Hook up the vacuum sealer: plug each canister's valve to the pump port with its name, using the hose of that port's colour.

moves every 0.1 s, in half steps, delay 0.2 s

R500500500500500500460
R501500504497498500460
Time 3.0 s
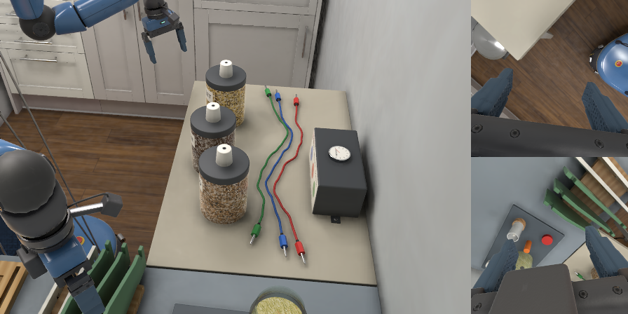C542 R449658347511599500437507578094e382616396 L454689573518598495415513449094e372649544

R502498509495494497460
R504498518489486496500
R505500529483478495500
R508500537481472495460
R509500541482470496462
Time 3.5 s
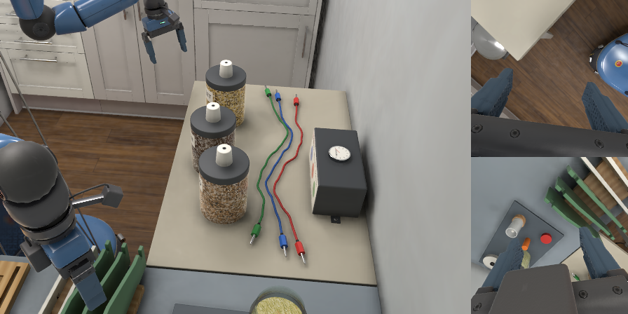C542 R450658352515599492428516568057e380621401 L454689573518598495415513449094e372649544

R509500541482470496500
R509500541482470499500
R508500542484468502500
R509500544485468504500
R509500547484468505500
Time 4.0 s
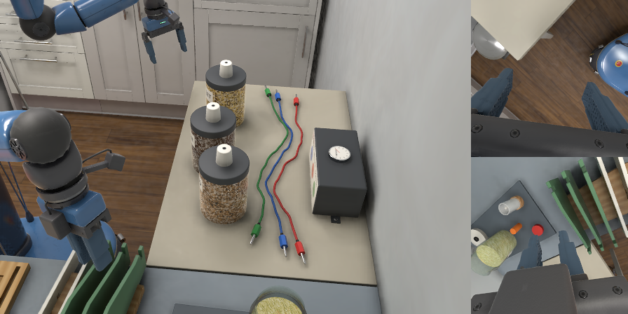C542 R453658363520596481412526540026e377629411 L454689573518598495415513449094e372649544

R509500547485468507500
R509500547486468508500
R509500547486468508500
R507500541488470507500
R506500533492476506500
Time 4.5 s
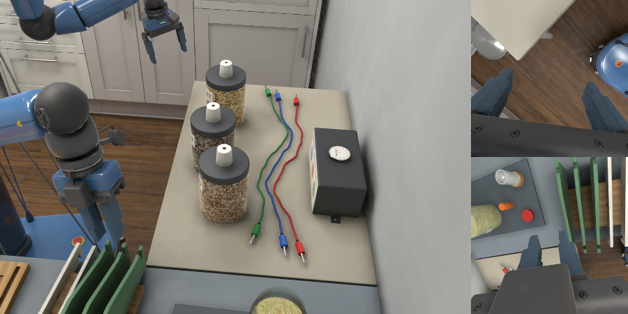C542 R455658375520594474403523510026e376633420 L454689573518598495415513449094e372649544

R504500525494484505500
R502500516495490504500
R502500509498494501500
hold
R500500500500500500500
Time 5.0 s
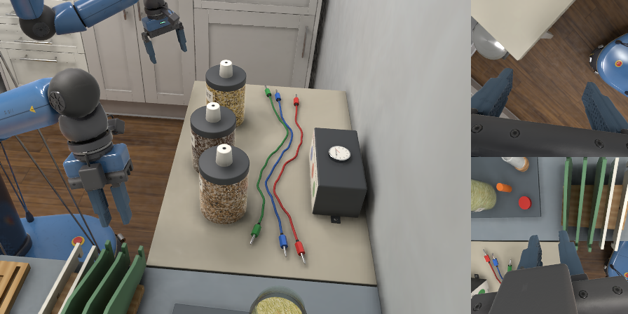C542 R456659381520594472402520494026e375634423 L454689573518598495415513449094e372649544

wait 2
B501500501
B504501502
B509503504
B513504506
B517505508
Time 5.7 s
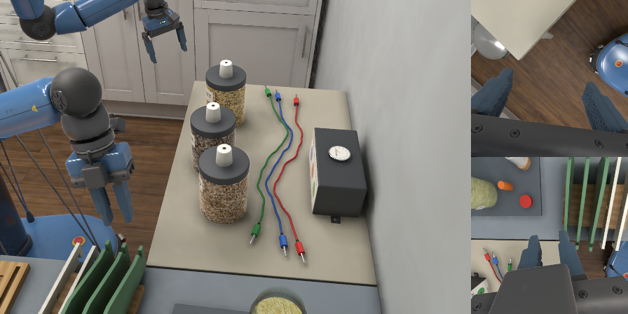C542 R459658382521594472402520494026e377634423 L455689574518598495415513448094e374649544

B520506509
B524507511
R500500500 B527507513
B529508514
B531509515
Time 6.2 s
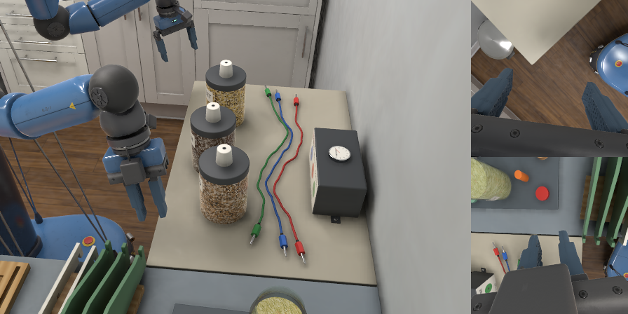C542 R476658386522594473402520490026e393634424 L465689577518598496417513445094e384649544

B533510516
B535511517
B536511517
B536511517
B535510517
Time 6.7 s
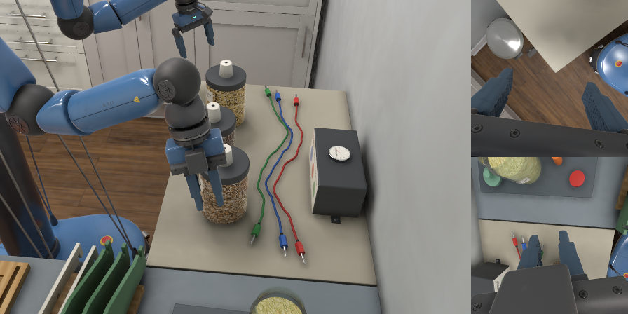C542 R502659394523594474403520484026e416634427 L479689584518598497421513440094e401649547

B535510517
B534510517
B533510516
B531509514
B528508513
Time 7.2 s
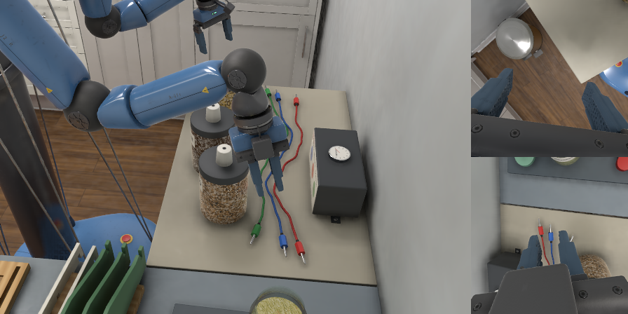C542 R528659404525594476404520478026e441634432 L493689593518598498425513435094e417649550

B525508512
B522507511
B519505509
B515504508
B511503505
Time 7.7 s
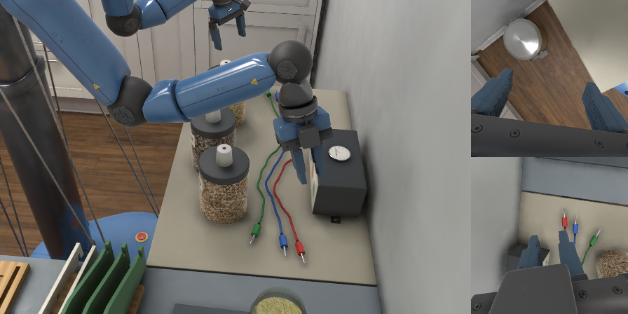C542 R547659413526594477406520473026e458634436 L503689599518598499428513432094e429649553

B507502503
hold
hold
hold
R497504500 L510500490503504498460
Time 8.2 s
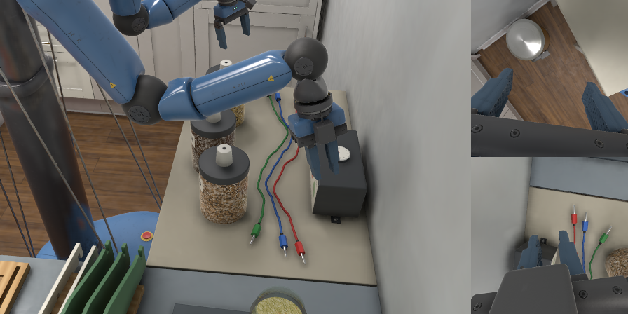C542 R551659414526594477406520473026e462634437 L505689601518598499429513431094e432649554

R499516498 L527506479506512498460
R499532498 L549510462512520499460
R499546498500498500500 L569512448518526496500
R496558498 L575514441520530497500
R492564496501498502500 L574516436519532498460
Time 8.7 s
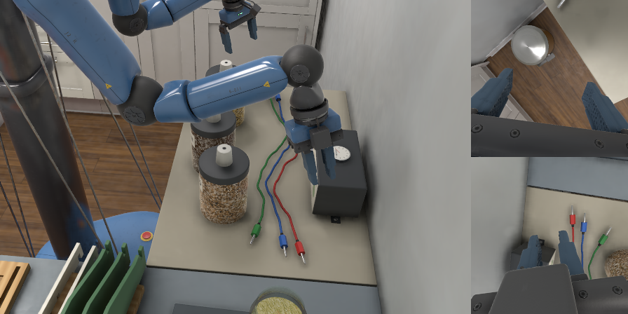C542 R550667414526594477406520472026e459636437 L517692591521598507419521446077e433649553

R490568497500498503500 L576514435517534499460
R492568499500498503500 L577514437517534502500
R491570502501498504500 L577516437515534506500
R493570501501500507500 L574518436515532509500
R493568501500500510500 L570518437516532513500
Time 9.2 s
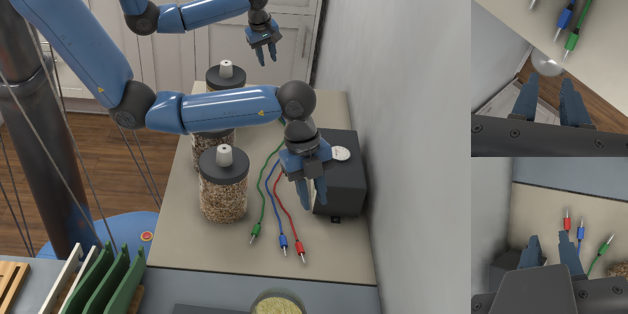C542 R548684414524595478406517471026e455638437 L536696575522596515406525475030e445647553

R493564501500500513500 L565520441515530516500
R491556502501502514500 L558520447514528517500
R491548502503502513500 L547522453513526520500
R496538501500500510500 L532522467510522520500
R496530501500500510500 L518520481508518517500
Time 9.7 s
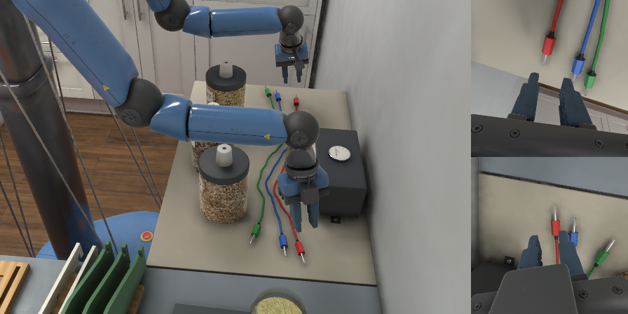C542 R546702414511597478404505472026e460635437 L554702558510596525401509508030e466640548

R497518502501502507500 L507516492506512511500
R496508501 L500510497503506508500
R498502501 L498504501
hold
hold
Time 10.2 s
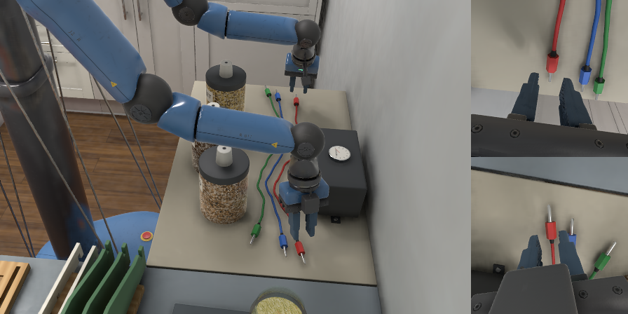C542 R545706414507597478404501473026e463633437 L556706557504596529401500515030e475635546

hold
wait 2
R500510500501506502500 L499512498500496500500
R502522499501510502500 L498526494500490500500
R502530499500512500500 L499532493500488500500
R502534499500512500500 L501532494502490499500
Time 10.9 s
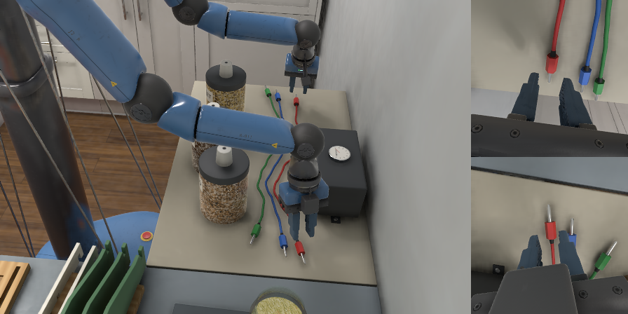C542 R545708414506598479403500475026e465632437 L555708557504596529401500513030e476635546

R500530500 L500528497
R500522500 L500522500
R498520501 L500518500
R498518501499500498500 L497518500
R500516500 L499516498
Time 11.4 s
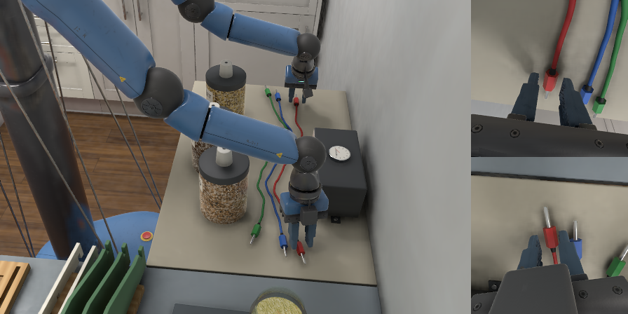C542 R545716414504598478402500482026e470628436 L555716556502595530400500507030e479632545

R500514500 L500514500
hold
R500508500
L502508499
hold
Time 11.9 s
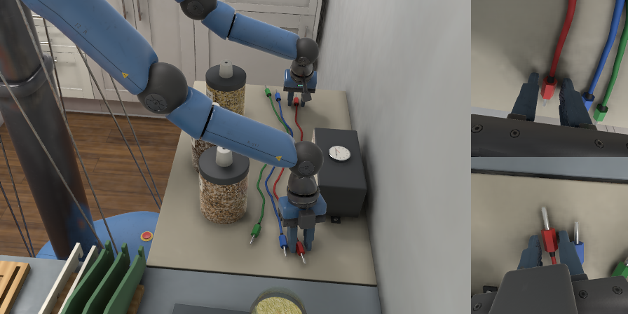C542 R545718414505597478402501482026e472626436 L555718556503596530400500507030e481631545

hold
R500506500 L502504499
R500502500500500500474 L502502499500500500470
hold
hold
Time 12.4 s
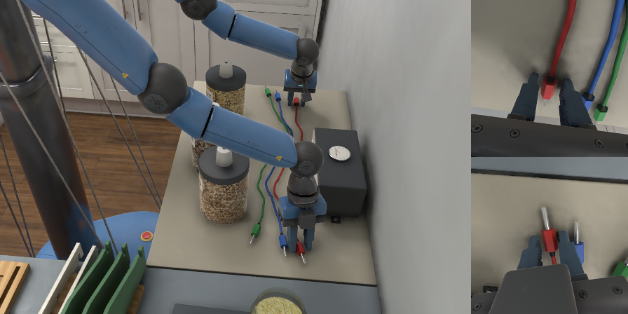C542 R545718414505597478402500482027e471627436 L555718556502595530400500507029e481631545

hold
hold
hold
hold
hold
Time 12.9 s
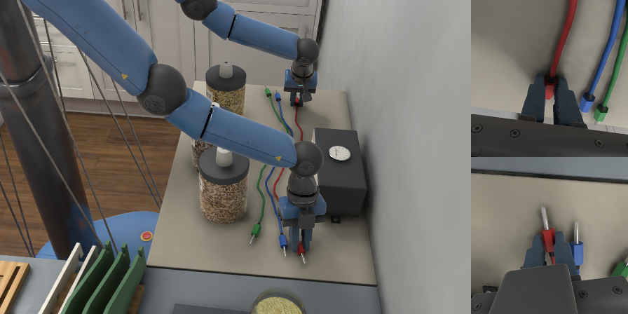C542 R545718414505597478402501482017e471627436 L555718555502595530400500507016e481631545

R500490500 L499486498497500500500
R501474502500498500500 L500466497495498497500
R501450504502492496500 L502440493487492490500
R501430507503484495500 L500422487479488486500
R499424511505478493500 L496416482475488484500
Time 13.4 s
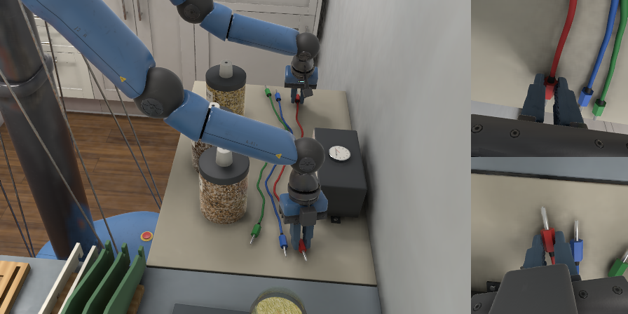C542 R546713414507597478402502479017e466631437 L556711554505597525400504505016e475635546

R501424514504476492500 L495422481472486484500
R500436520504474492500 L490430480471484482500
R501448527505474493500 L481434479469484484500
R498464532506474495500 L470440481470484485500
R493480539506472495500 L458446482470484485500
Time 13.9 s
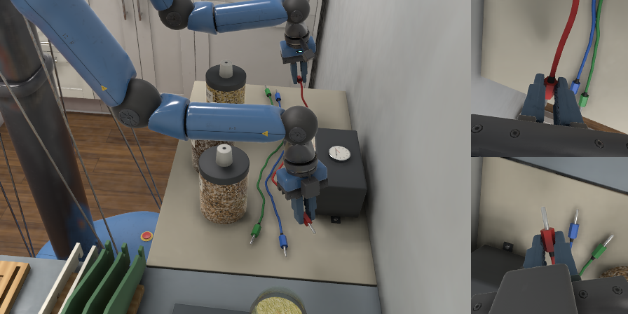C542 R546694419518597485410510457017e456637438 L553690549519598500403519488016e462642550

R488492543506472495500 L450450481469484486500
R486502547506474495500 L444452483469484486500
R487508548505474496500 L442454485469484486500
R487510548506472498500 L444456483469484486500
R489512547506472498500 L445456485467484488500
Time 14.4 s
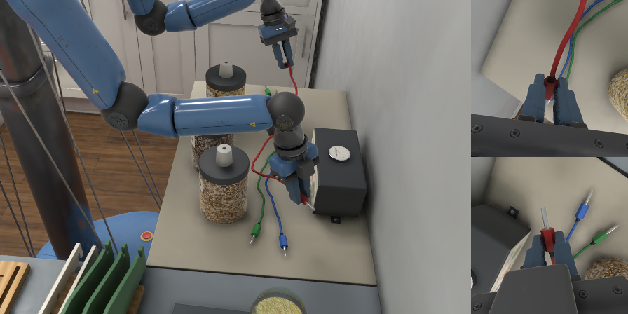C542 R543692431524597496425516436017e449641440 L539676544534591477409526467016e444647552

R487514548506474498500 L445456485467484488500
R488514550506474498500 L443458486469484486500
R488516550506472498500 L443460486469484486500
R490518551506472498500 L443462486469484486500
R491520550506472498500 L444464488469486486500
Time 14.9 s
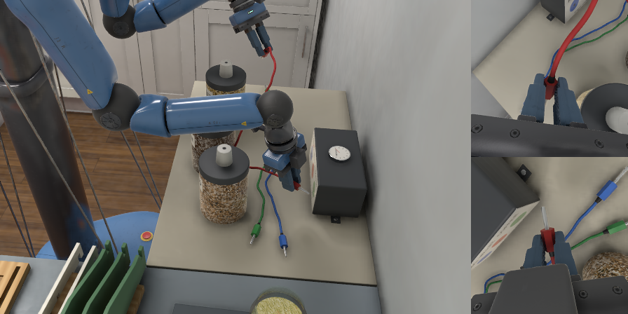C542 R540696445526596508444522420017e445643442 L524664540550576458419524446016e422649549

R496520549506472498500 L450470488472486487500
R499518544504476499500 L471482492481490492500
R500510526502484499500 L490494497
hold
hold
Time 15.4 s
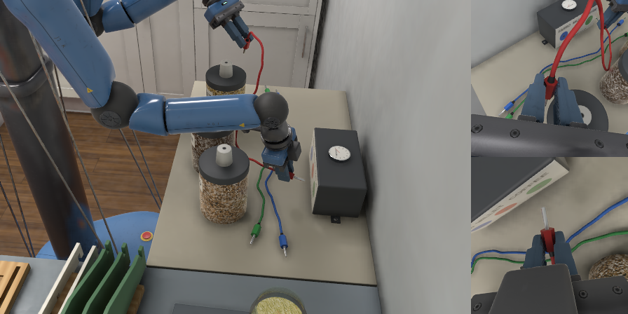C542 R539701457525595517464526410017e445643444 L513657538561561450428518433016e406646543

R500500500
L499500498
L499498498500502500500
R498502504500498500500 L497498500500508500500
R500504510500494500500 L496498498497514500500
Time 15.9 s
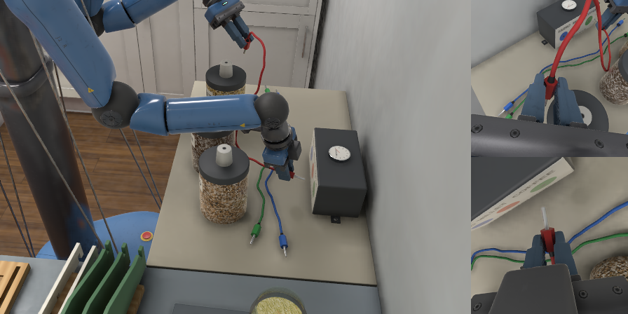C542 R539701457525595518464526410017e445643444 L514657538560561449427518435016e406646543

R502508522500488497500 L493496495494524499500
R502512529500484497500 L492492493493532498500
R504516535502480496500 L489490493489536499500
R506516536501478494500 L485492494484536500500
R506516533501480494500 L482492494482532499500
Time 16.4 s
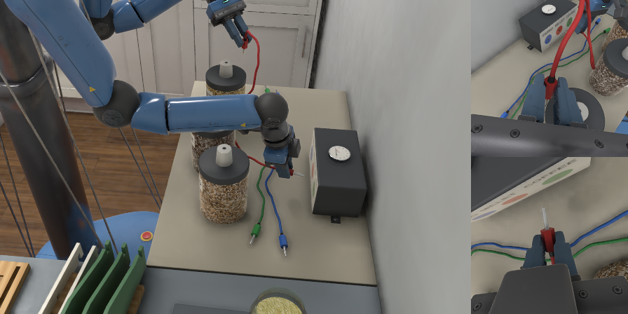C542 R540704463524595521476527407017e446643445 L512656537547557433414516452016e415648545

R507512528500482497500 L478494492478530502500
R507510522500486497500 L473496491474526503500
R505506516500490497500 L472498494471518505500
R503504510502494499500 L475500494472510507500
R501502507500496500500 L478500495477504506500
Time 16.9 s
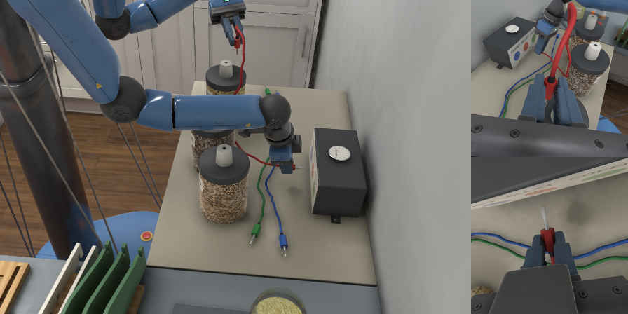C542 R542707470524594525492528404017e448641447 L505655535526538411404505474016e422649547

L485500497485500504500
L490500497491498502500
L496500498
hold
hold
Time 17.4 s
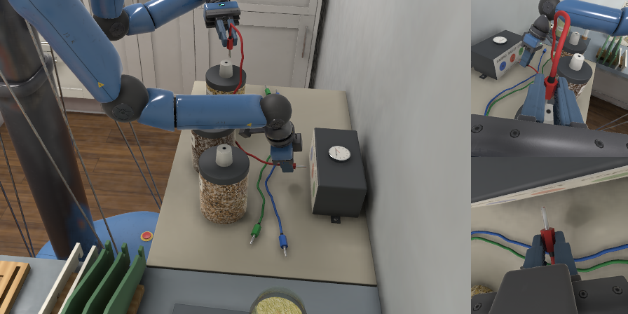C542 R542708471524594525493528404017e449641447 L502655534525529408403500474016e420649546

R505502493 L493506498
R510502487502498499500 L488510497
R513502487 L489512496498500501500
R513500490499500498500 L493514498
R515500496 L497516500
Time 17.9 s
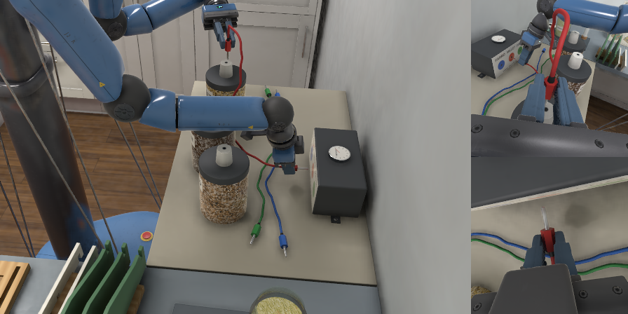C542 R544708469524593526494528404017e451640447 L500657534525529407403499474016e419648545

R514500499 L498516501
R514500499 L500512500
R512500499 L500510500
R507500499 L500506500
hold
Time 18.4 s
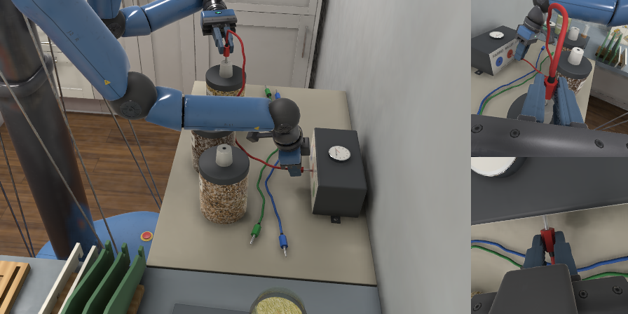C542 R547708468525594525494527404017e455638447 L500661534525529407403499474016e418648544

hold
R507500499 L502508499
R516500498 L503516498502500499500
R523500497500500497500 L504524499503500500500
R529500498 L506528498
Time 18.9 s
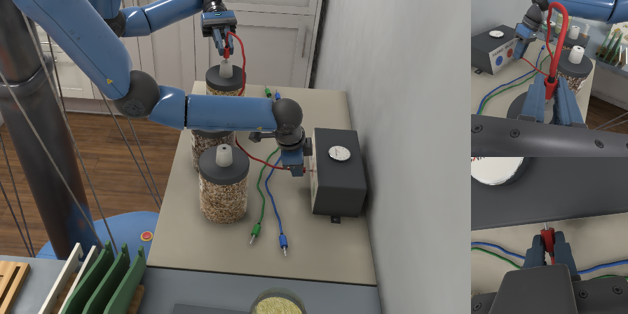C542 R548708468524594525494528404017e457637447 L500662534525529407403500474016e418648545

R532498498499500496500 L508530497
R539498497 L509536495505498503500
R543498497499502493500 L512534496
R548498496 L512532496
R545498495500502490500 L512534496
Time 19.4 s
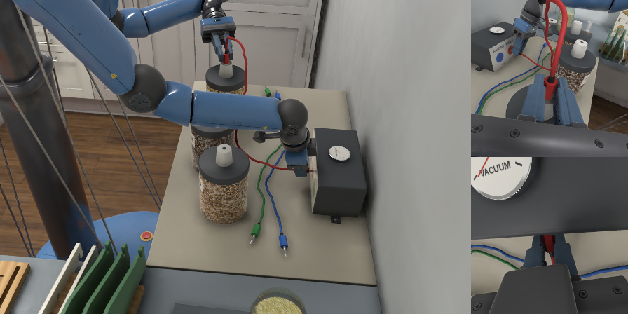C542 R551708468523594526495528404017e461634447 L500666534526528408404501473016e419648545

hold
L512528496509500505500
hold
hold
R540496496 L513520497507500505500
R546494497 L512516499505500503500
